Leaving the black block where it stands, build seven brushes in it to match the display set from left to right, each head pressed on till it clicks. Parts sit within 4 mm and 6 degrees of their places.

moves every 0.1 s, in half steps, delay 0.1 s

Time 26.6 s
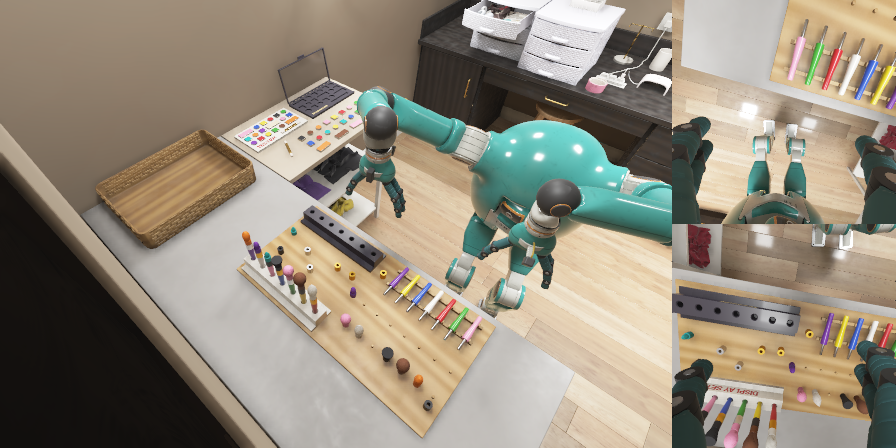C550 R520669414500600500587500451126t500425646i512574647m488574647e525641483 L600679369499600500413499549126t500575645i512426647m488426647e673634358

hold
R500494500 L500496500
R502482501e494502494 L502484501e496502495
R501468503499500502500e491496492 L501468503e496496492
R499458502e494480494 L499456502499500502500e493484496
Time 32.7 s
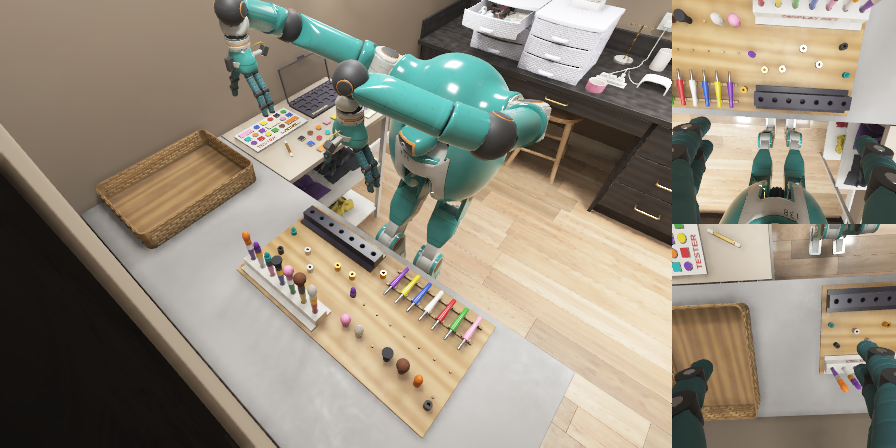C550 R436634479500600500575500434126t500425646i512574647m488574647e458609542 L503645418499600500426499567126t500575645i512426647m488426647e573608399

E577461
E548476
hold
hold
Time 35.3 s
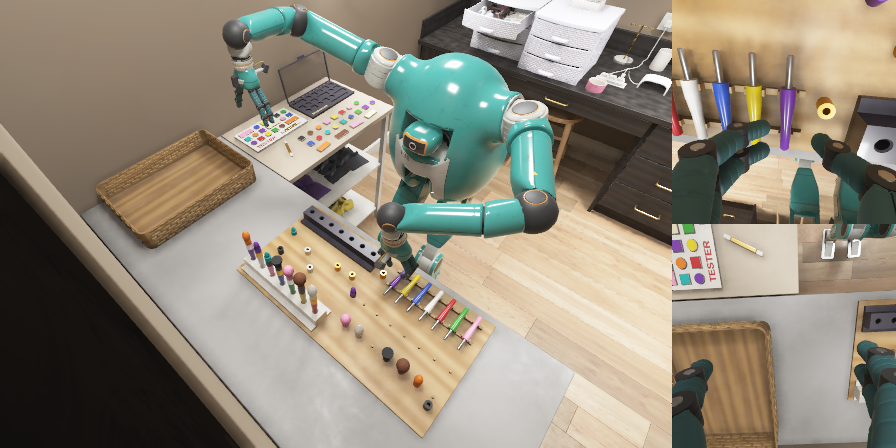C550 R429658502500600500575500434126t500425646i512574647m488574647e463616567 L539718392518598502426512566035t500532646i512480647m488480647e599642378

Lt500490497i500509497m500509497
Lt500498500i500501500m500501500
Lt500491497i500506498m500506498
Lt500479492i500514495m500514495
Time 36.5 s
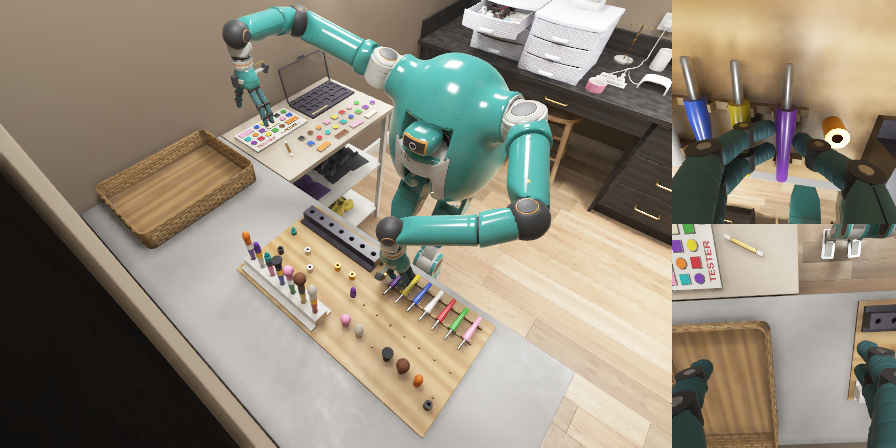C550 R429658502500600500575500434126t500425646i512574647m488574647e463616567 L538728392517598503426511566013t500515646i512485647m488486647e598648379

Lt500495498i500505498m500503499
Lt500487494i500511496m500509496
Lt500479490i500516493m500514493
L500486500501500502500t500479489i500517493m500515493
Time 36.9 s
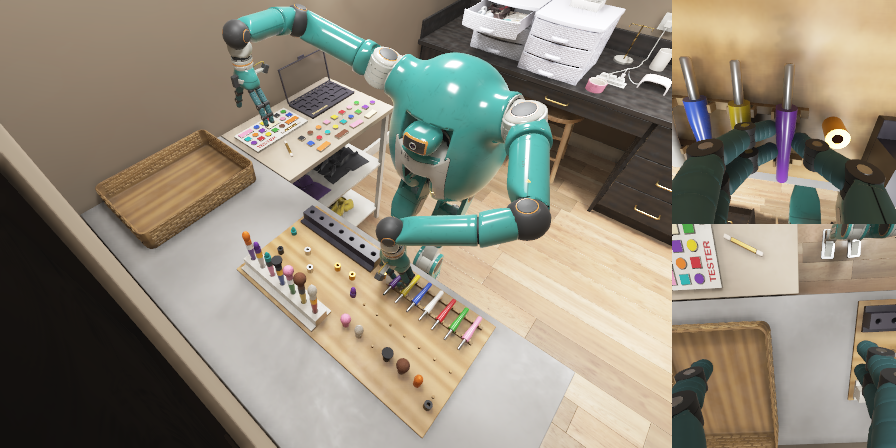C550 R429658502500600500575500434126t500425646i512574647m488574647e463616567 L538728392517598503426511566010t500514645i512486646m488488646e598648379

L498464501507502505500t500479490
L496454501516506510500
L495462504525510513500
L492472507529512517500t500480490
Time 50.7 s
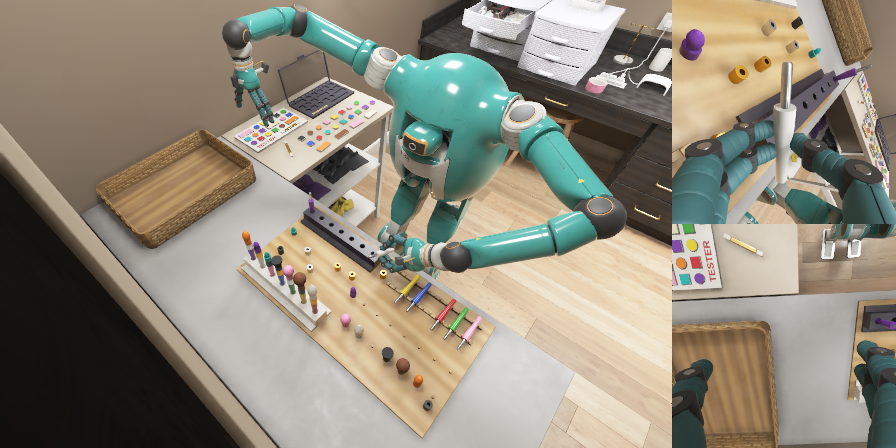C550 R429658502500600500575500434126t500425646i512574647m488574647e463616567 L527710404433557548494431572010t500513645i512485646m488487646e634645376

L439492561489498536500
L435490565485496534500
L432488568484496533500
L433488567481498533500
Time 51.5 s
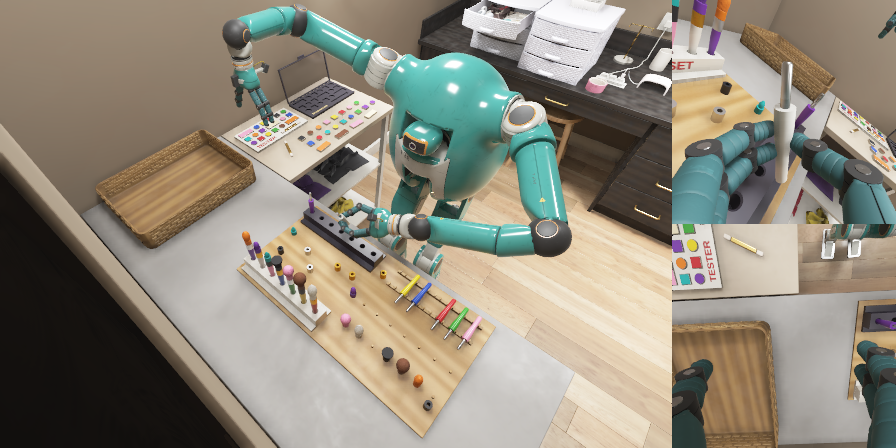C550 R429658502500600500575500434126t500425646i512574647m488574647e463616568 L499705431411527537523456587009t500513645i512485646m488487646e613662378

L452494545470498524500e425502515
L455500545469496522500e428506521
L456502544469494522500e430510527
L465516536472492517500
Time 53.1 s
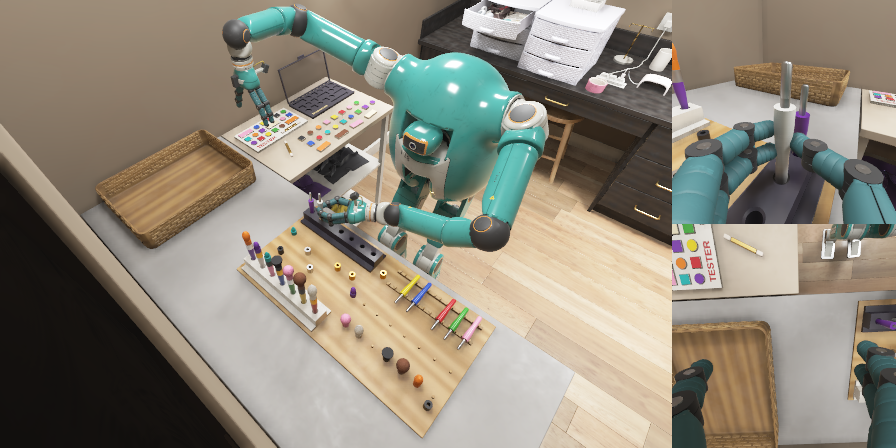C550 R429658502500600500575500434126t500425646i512574647m488574647e463616568 L482713447404513524524501597009t500513645i512485646m488487646e588672388

L500522500t500486493i500512495m500512495
L500510500t500495498i500504499m500504499
L500504500t500501500i500499500m500499500
Lt500502500i500498500m500498500
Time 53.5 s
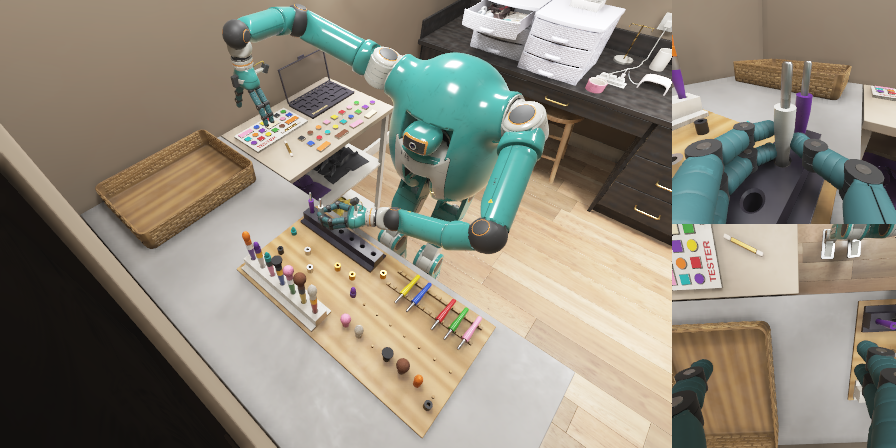C550 R429658502500600500575500434126t500425646i512574647m488574647e463616567 L482718447404513524524501597010t500514645i512485646m488487646e588675390

Lt500503500i500497500m500497500
Lt500503500i500496500m500496500
Lt500503500
Lt500503500i500499500m500497500
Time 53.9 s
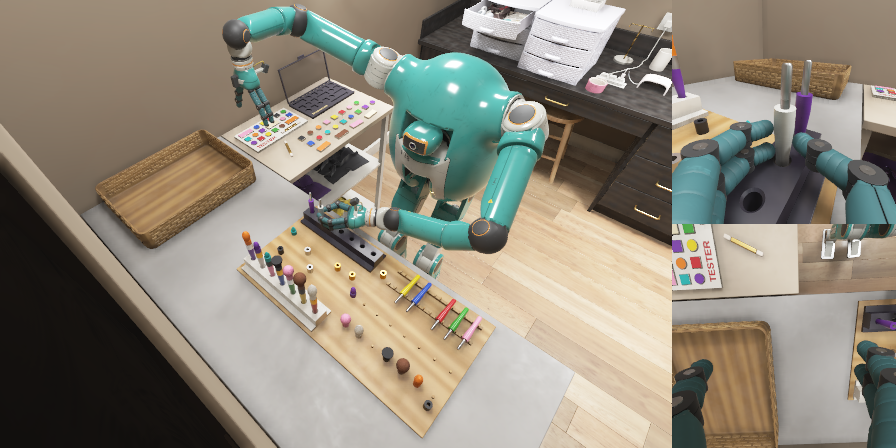C550 R429658502500600500575500434126t500425646i512574647m488574647e463616567 L482718447404513524524501597017t500517645i512482646m488484646e588676390

Lt500503500m500498500
L507496499m500498500
L533484492502500499500
L558472478505504496500m500501500
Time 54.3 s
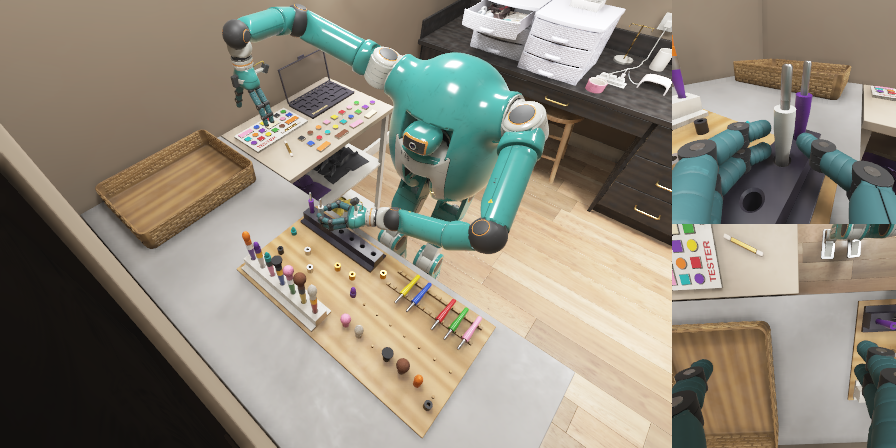C550 R429658502500600500575500434126t500425646i512574647m488574647e463616567 L483717447404513524524501597023t500521645i512480646m488481647e589675389

L569472455511508488500t500494498i500504499m500505499
L574480435517510480500t500499500i500501500m500501500
L576490425519508476500t500492497i500506498m500506498
L576498423516506473500t500501500i500500501m500501500
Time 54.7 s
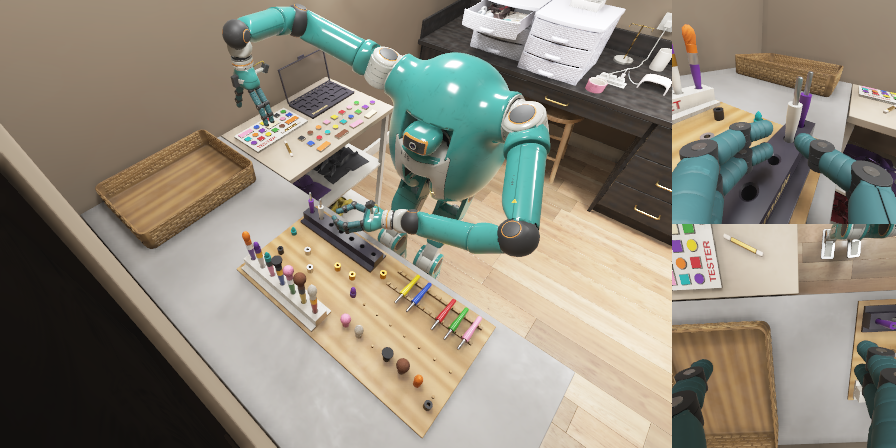C550 R429658502500600500575500434126t500425646i512574647m488574647e463616568 L497712438406520529528491596018t500518644i512482646m488483646e604666381

L576500423512502471500t500502501i500499501m500498501
L577502421508500469500m500497501
L576502423506500468500
L574502424502500466500
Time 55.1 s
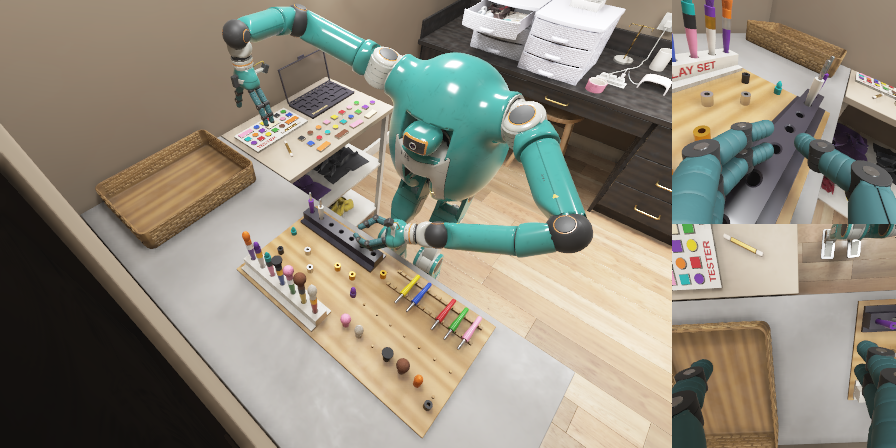C550 R429658502500600500575500434126t500425646i512574647m488574647e463616568 L514712421413537534526476594019t500518645i512483647m488483646e626656377

L571502427498498464500
L568502429497498463500
L564502433500494463500
L559502437501492462500
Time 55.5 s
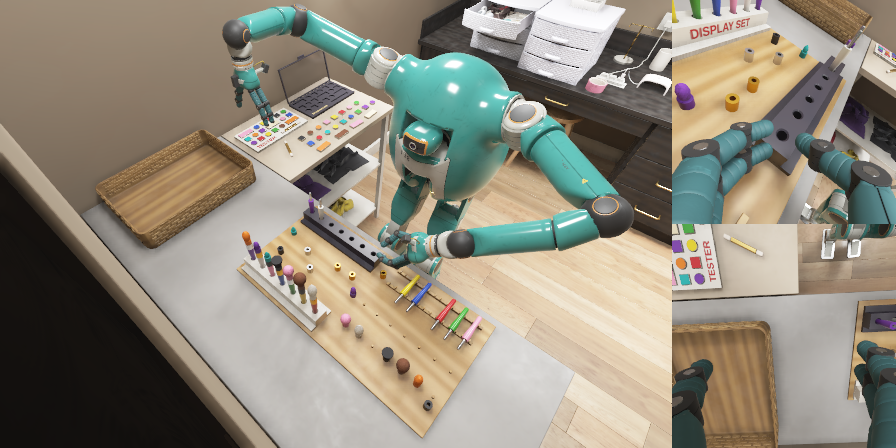C550 R429658502500600500575500434126t500425646i512574647m488574647e463616568 L531713404426559532518471594020t500519645i512482647m488482646e639642377

L556500440501490462500
L553500442501486465500
L552502447501484465500
L550502448501484465500
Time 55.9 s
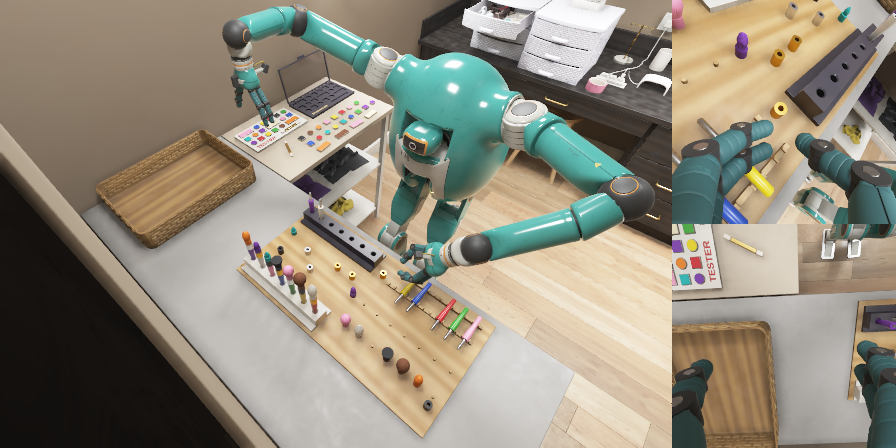C550 R429658502500600500575500434126t500425646i512574647m488574647e463616567 L544714391442577528501467594020t500519645i512482647m488482646e642632379

L547502451499482466500
L547502451498482467500
L546502452499480469500e491478502
L543502455499478469500
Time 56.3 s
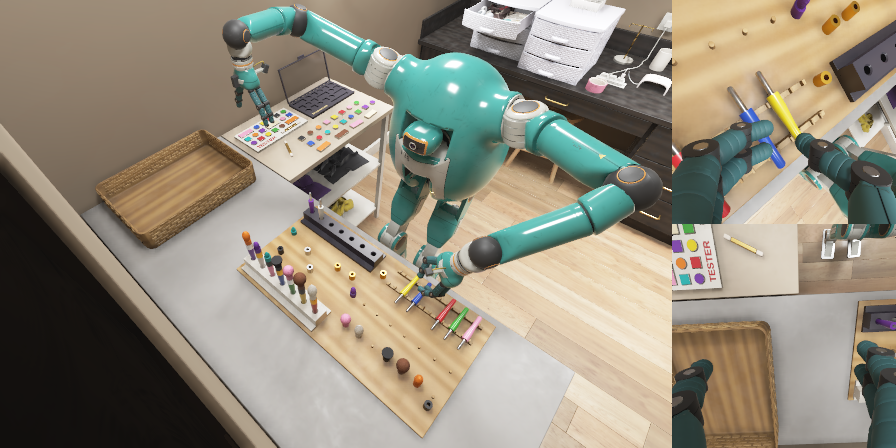C550 R429658502500600500575500434126t500425646i512574647m488574647e463616567 L555715379461589521480469593020t500519645i512482647m488482646e642626380

L540502457496478469500
L540502457495478470500
L540502457495476470500
L539502460495476470500
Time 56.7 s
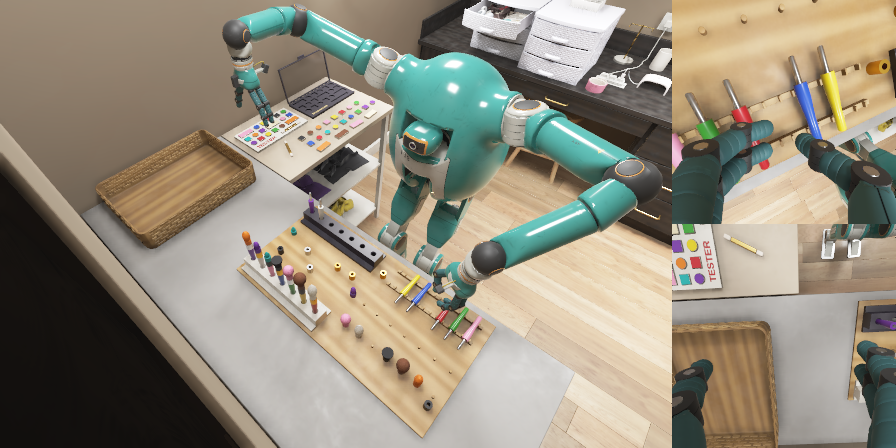C550 R429658502500600500575500434126t500425646i512574647m488574647e463616567 L565715369479597514458478588020t500519645i512482647m488482646e640623380

L539502460493476471500
L538504459492476473500
L537506460492476473500e470490497
L535506461490476474500e469494495
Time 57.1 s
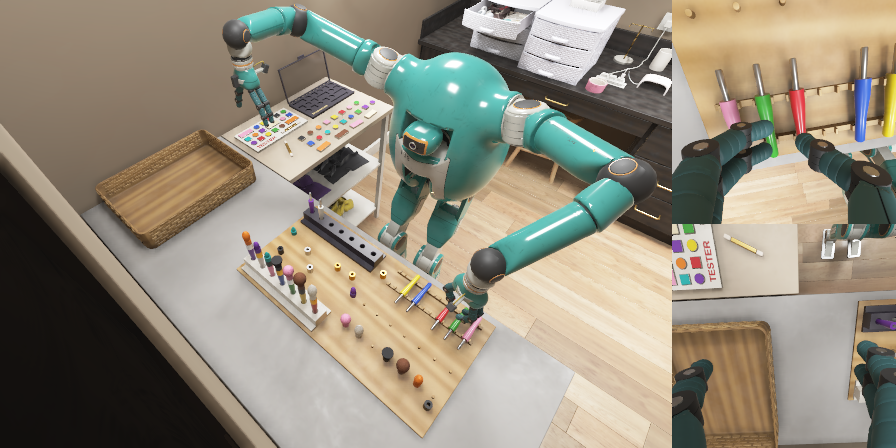C550 R429658502500600500575500434126t500425646i512574647m488574647e463616567 L574716360499600507439493579020t500519645i512482647m488482646e636622379

L533512465492478475500e472502495
L529516472493482480500
L515510484495490488500
L505506496
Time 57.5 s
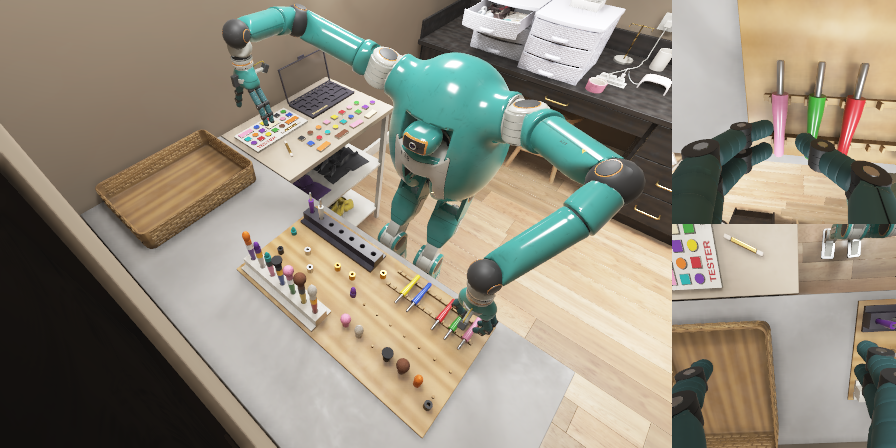C550 R429658502500600500575500434126t500425646i512574647m488574647e463616568 L582718352515599502426510567020t500519645i512482647m488482646e630622379

hold
hold
L500520500
L502540499501502502500
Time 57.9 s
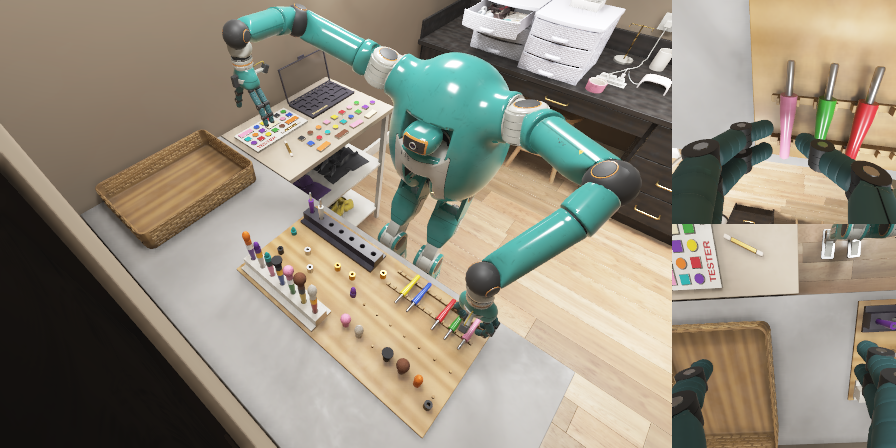C550 R429658502500600500575500434126t500425646i512574647m488574647e463616567 L582719351517598502426512566020t500519645i512482647m488482646e629622378

L500540500
L498528501t500497500i500504500m500504500
L500516500t500496500i500505500m500505500
L500508500t500496500i500505500m500505500
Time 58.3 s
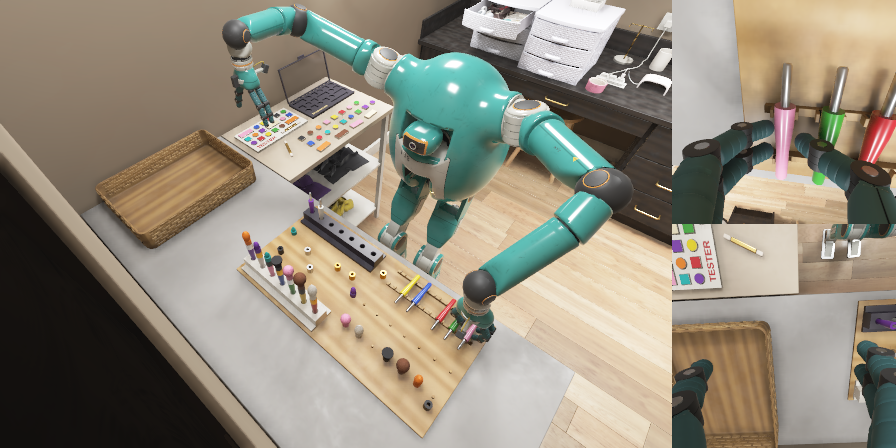C550 R429658502500600500575500434126t500425646i512574647m488574647e463616568 L582727351517599503426511567017t500518645i512484647m488484647e627626377

Lt500496500i500500499m500505500
Lt500501500i500502499m500501500
L500500500t500493497i500509497m500506498
Lt500486494i500515495m500512495
L498496501t500480490i500518492m500516492
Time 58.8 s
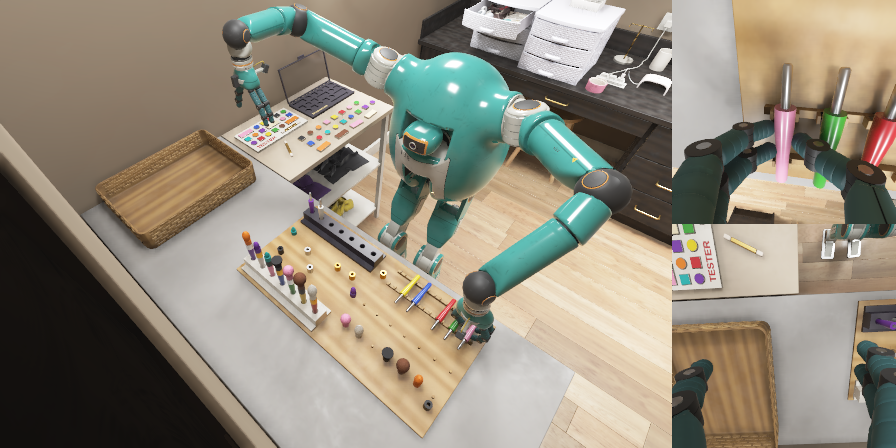C550 R429658502500600500575500434126t500425646i512574647m488574647e463616568 L582728351517599502426511567012t500515645i512485647m488487647e627627377

L497470503502502506500i500517493m500515493
L494446505505504512500i500518493
L488442513510508520500
L479454524514512528500
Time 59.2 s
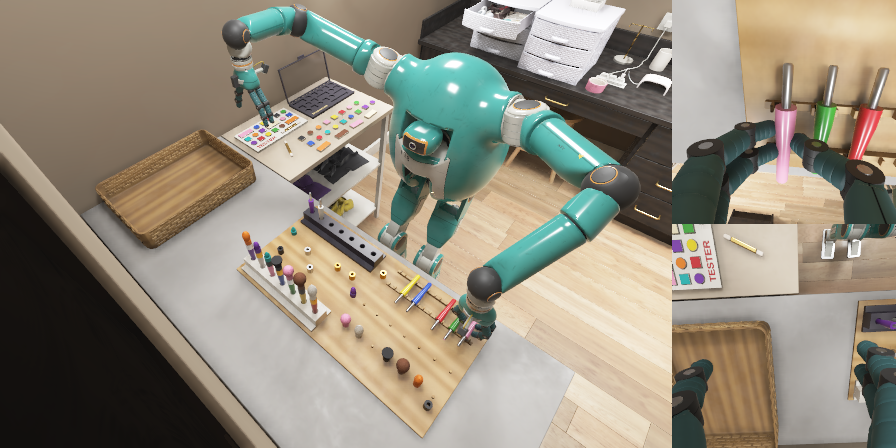C550 R429658502500600500575500434126t500425646i512574647m488574647e463616568 L582723352514599503427508568009t500514644i512486646m488488646e631624378

L470466529515514529500
L464476535514514531500
L461484537514514531500
L462486539512516532500
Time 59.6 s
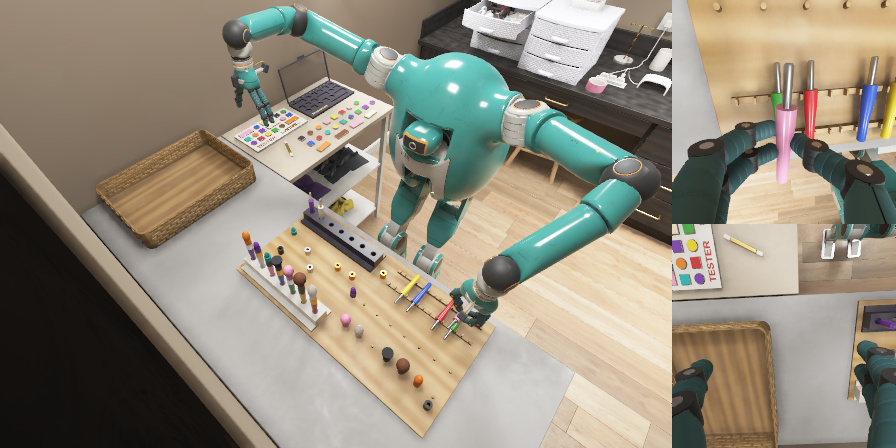C550 R429658502500600500575500434126t500425646i512574647m488574647e463616568 L576714357495599513434487574009t500514644i512486647m488488646e640622380

L461488540511516533500e520506504
L459492541511514533500e513506502
L455494542511514533500
L456494544506514534500
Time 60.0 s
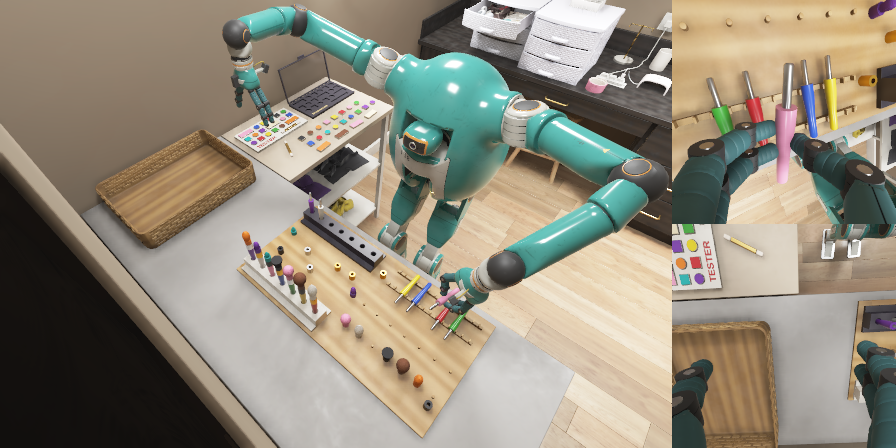C550 R429658502500600500575500434126t500425646i512574647m488574647e463616567 L565711368471592524451463579009t500514644i512486647m488488646e644624381

L455496545505514536500
L453496547503514534500
L450496549502514536500
L447494552499512535500
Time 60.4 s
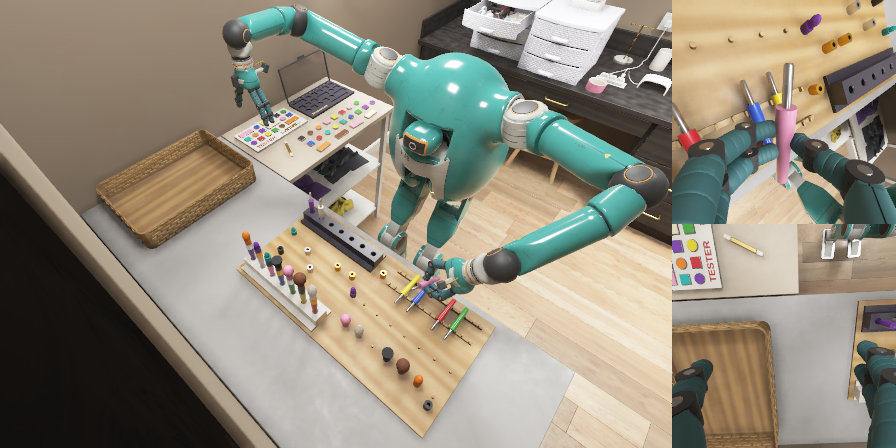C550 R429658502500600500575500434126t500425646i512574647m488574647e463616568 L555709378451581532472450582009t500514644i512486647m488488646e646628381

L446494553496510535500
L444494557495510537500
L441496560494508535500e488532492
L435494562492508536500e481536490
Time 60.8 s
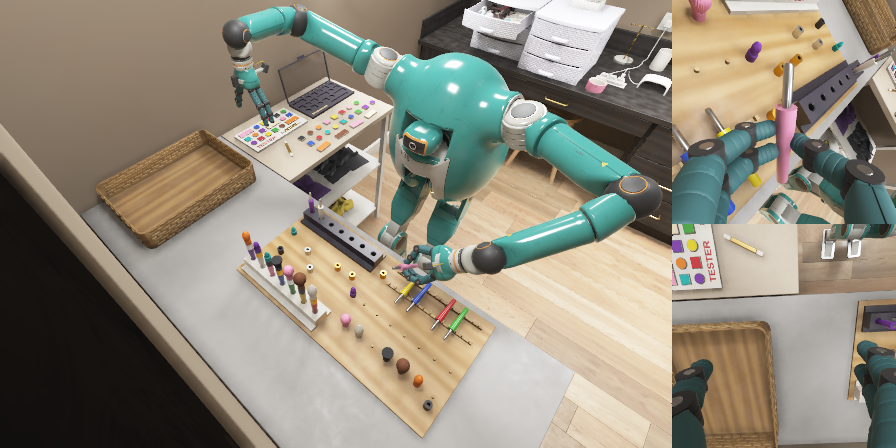C550 R429658502500600500575500434126t500425646i512574647m488574647e463616568 L542707390434566536493447585009t500514644i512486647m488488646e646634380

L431494566489506536500e475546490
L430494569488504535500
L429492573485504534500
L424492575481504533500
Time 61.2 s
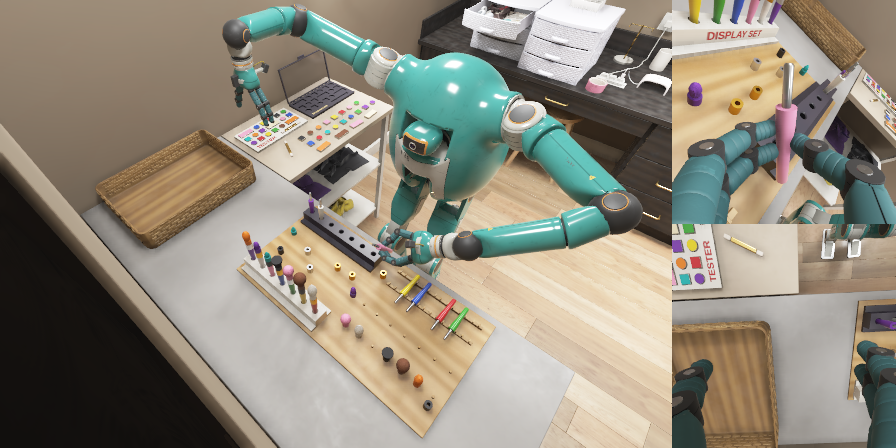C550 R429658502500600500575500434126t500425646i512574647m488574647e463616568 L527706405420549535511455589009t500514644i512486647m488488646e640644378

L423492573481502533500
L425492572480502531500
L429494571480502531500
L432496568480500531500
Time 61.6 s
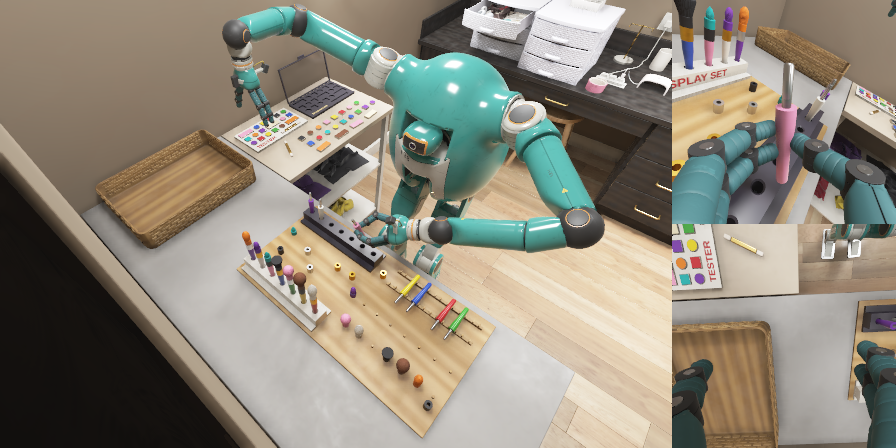C550 R429658502500600500575500434126t500425646i512574647m488574647e463616567 L510704421411533531522472593009t500514644i512486647m488488646e624653376

L433502567478498530500e417556517
L435504562478496527500
L450518549482496521500
L470528532486496515500
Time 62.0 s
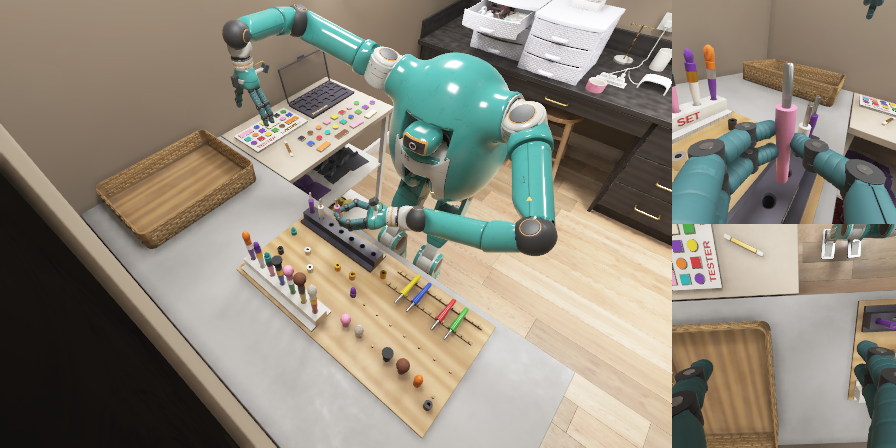C550 R429658502500600500575500434126t500425646i512574647m488574647e463616567 L495703436405517526525493597009t500514644i512486647m488488646e606664380

L486520515
hold
L500500500500500500500
hold
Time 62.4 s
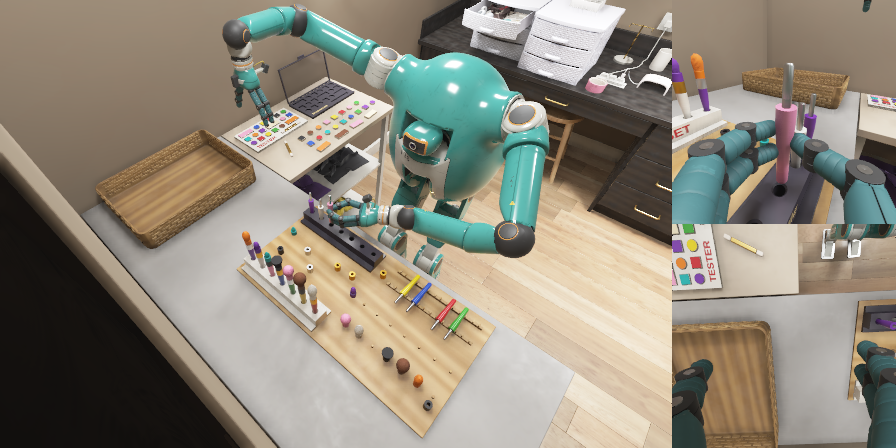C550 R429658502500600500575500434126t500425646i512574647m488574647e463616567 L491707440403512523524501597009t500514644i512486647m488488646e600670383

L502502499
L500510497498500501500
L500518494
L500520497
L500520500
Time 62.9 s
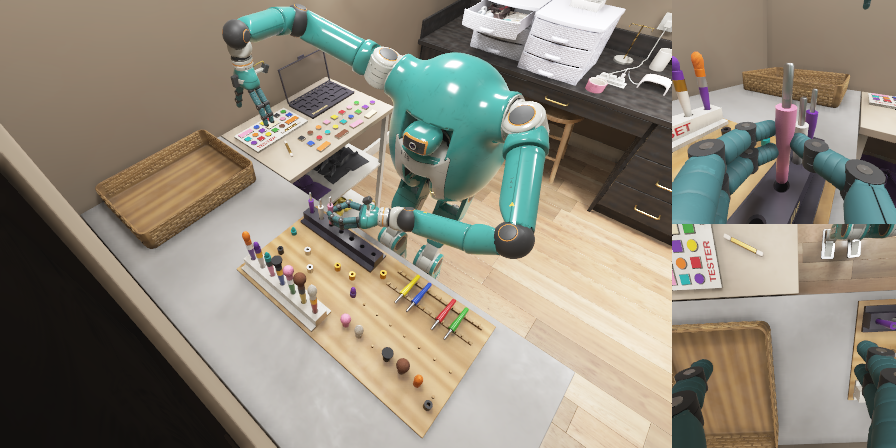C550 R429658502500600500575500434126t500425646i512574647m488574647e463616567 L491709440403511523524502597009t500514644i512486647m488488646e601672384

L500526500
L500530500
L500528500
L500522500t500486494i500514495m500511496
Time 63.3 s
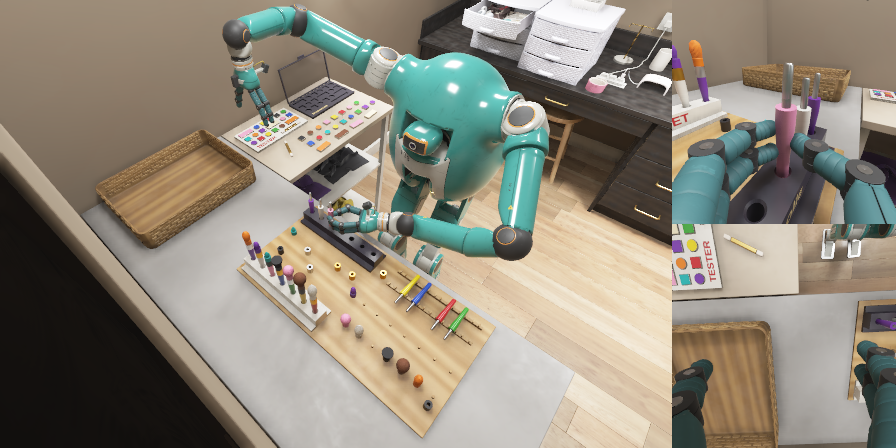C550 R429658502500600500575500434126t500425646i512574647m488574647e463616567 L491715439403511523524501597009t500514644i512486647m488488646e602677385

L500512500t500495498i500505498m500504498
L500504500t500501500i500499500m500499500
Lt500502500i500498500m500498500
Lt500503500i500497500m500497500
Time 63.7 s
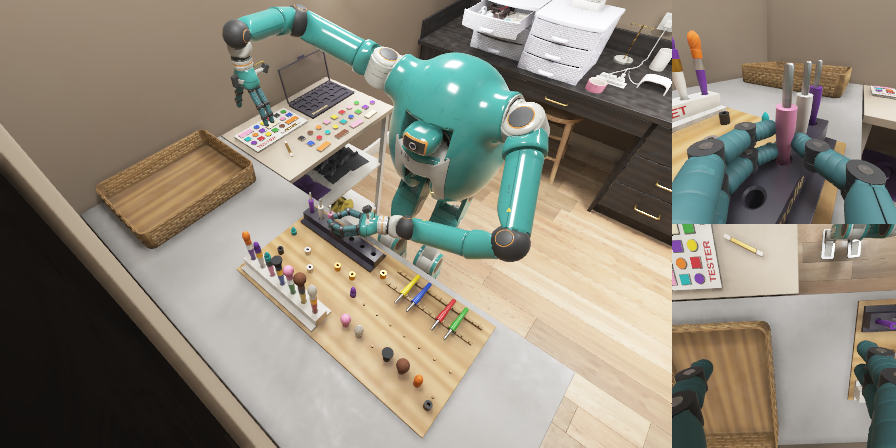C550 R429658502500600500575500434126t500425646i512574647m488574647e463616567 L491718439403511523524501597012t500515645i512485647m488487646e602679386

Lt500504500i500496500m500496500
L500500500
Lm500496500
L506498498501500502500t500501500m500497500
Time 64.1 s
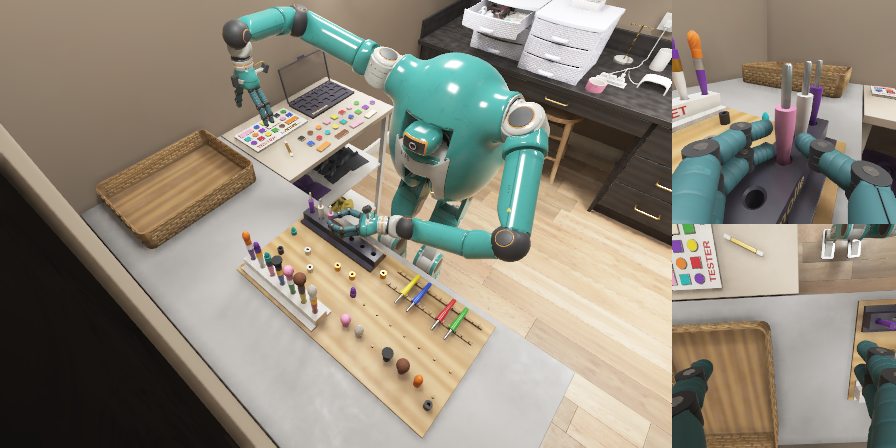C550 R429658502500600500575500434126t500425646i512574647m488574647e463616567 L491718439403511523524501597018t500519645i512482647m488484646e602679386

L532486491503502500500t500501500
L556474482506504495500i500502499m500500501
L560470468514506485500t500495499i500506498m500505499
L553476454521510479500t500501500i500502499m500501500
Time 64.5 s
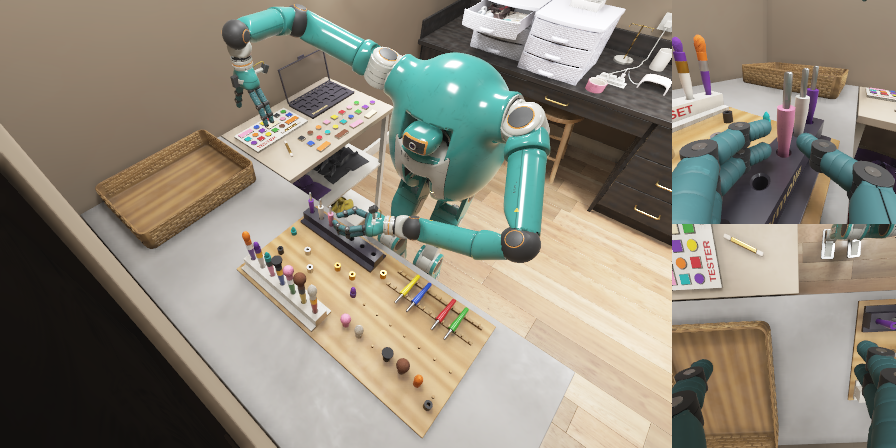C550 R429658502500600500575500434126t500425646i512574647m488574647e463616567 L497715437404512525525499597022t500520645i512481647m488481647e609676383

L549486446523510475500t500493498i500506498m500506498
L549494444520506469500t500501501i500498501m500498501
L550496442518504466500m500498501
L549498444515504466500m500497501
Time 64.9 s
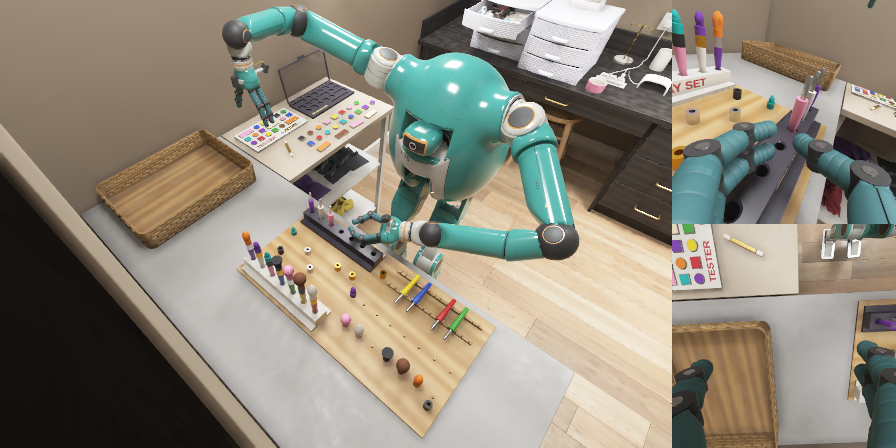C550 R429658502500600500575500434126t500425646i512574647m488574647e463616567 L509712426409526533528479594014t500516644i512485645m488485646e624665379

L549500446512502465500
L546500449508502464500
L538498453507500462500
L534498457507498462500
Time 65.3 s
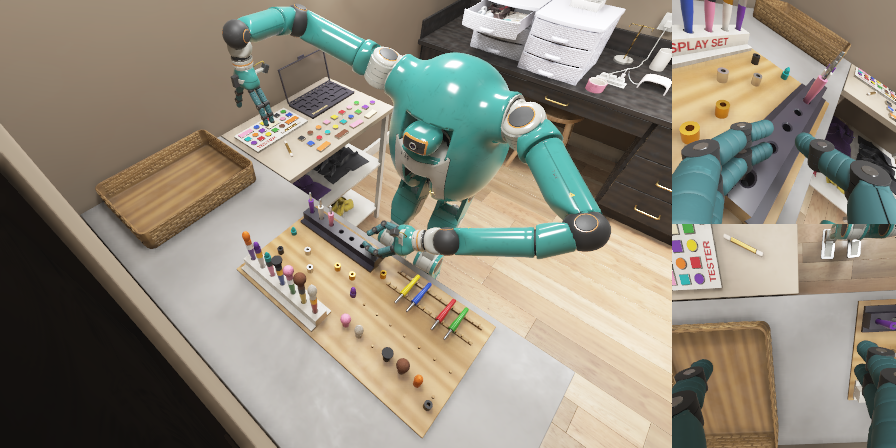C550 R429658502500600500575500434126t500425646i512574647m488574647e463616568 L520712414420546538522463590019t500519645i512482647m488482647e634655377

L534498460504496462500
L534500462502496463500
L531498462502494463500
L528500465501490462500
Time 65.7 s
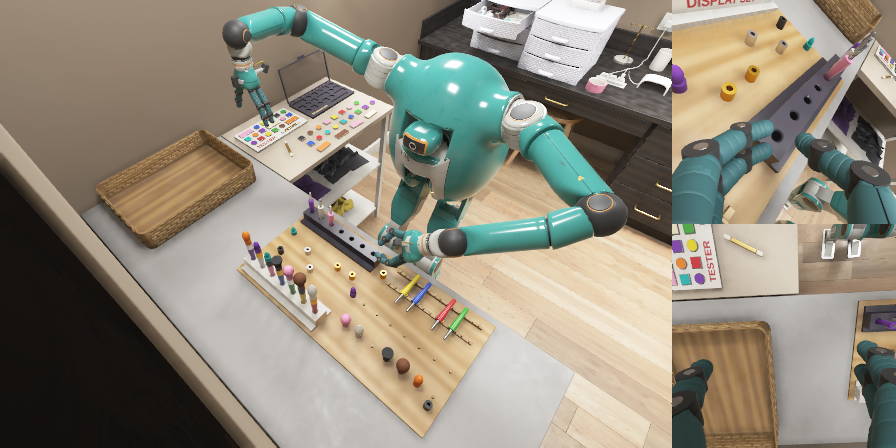C550 R429658502500600500575500434126t500425646i512574647m488574647e463616567 L528712405435565538508456589020t500519645i512482647m488482647e633641376

L526500466500488463500
L528500468500488463500
L527500471498488464500
L525500470495486464500
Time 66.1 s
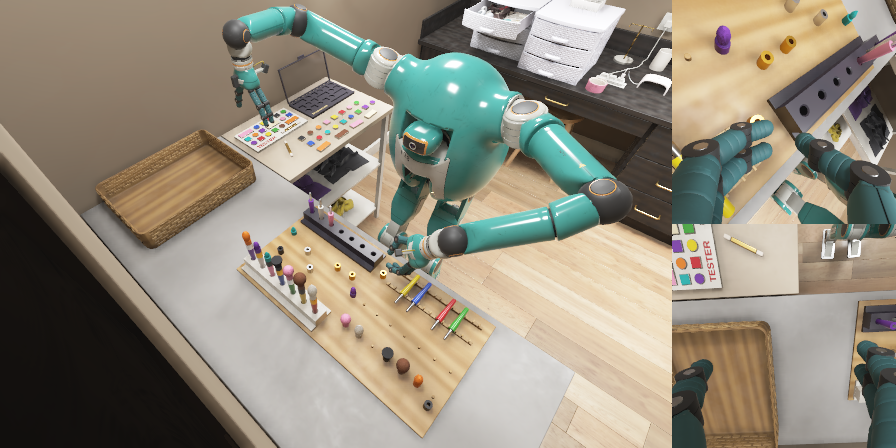C550 R429658502500600500575500434126t500425646i512574647m488574647e463616567 L535712398452581534487455589020t500519645i512482647m488482647e629631377

L523500472494484466500
L523500472492484467500
L523500475494482468500
L522502473492480470500
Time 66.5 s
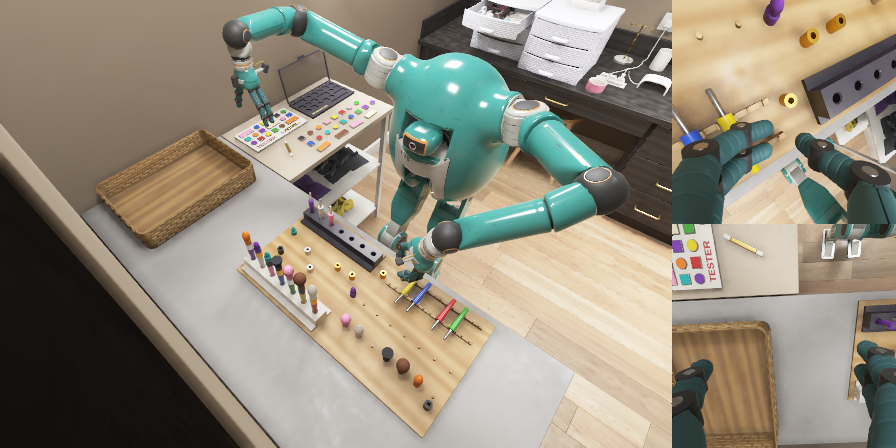C550 R429658502500600500575500434126t500425646i512574647m488574647e463616567 L541712391471592526466465587020t500519645i512482647m488482647e624625377

L522504473489480470500
L522504473489480470500
L521504476488478471500
L523506475486478472500
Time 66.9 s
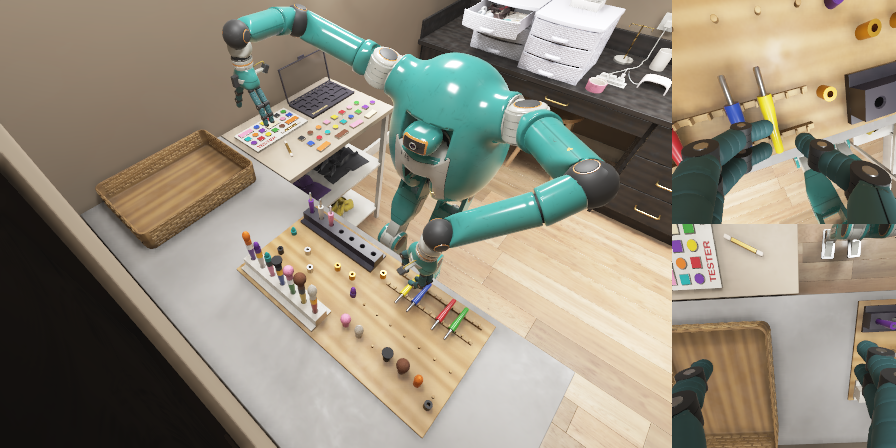C550 R429658502500600500575500434126t500425646i512574647m488574647e463616567 L546713385490598516447481582020t500519645i512482647m488482647e618621378

L521508476486478472500
L520512477488478474500
L514522482487480477500
L509526489490484482500
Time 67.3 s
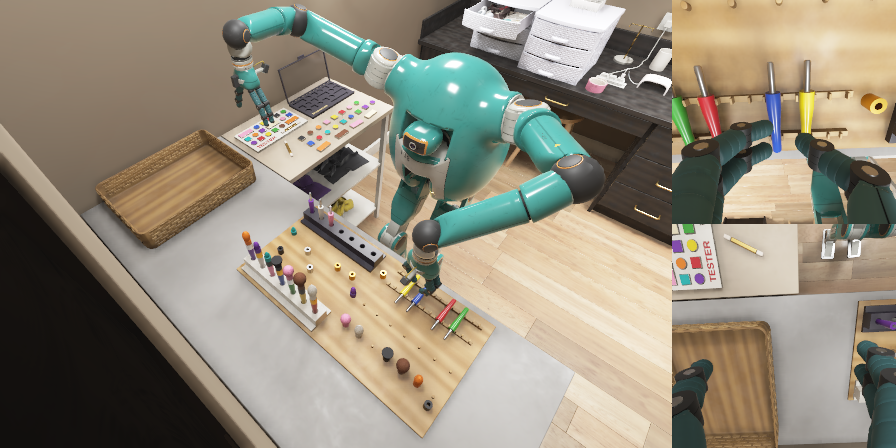C550 R429658502500600500575500434126t500425646i512574647m488574647e463616567 L551715379509599506431502572020t500519645i512482647m488482647e610619379

L505518496494490490500
hold
hold
L500502500
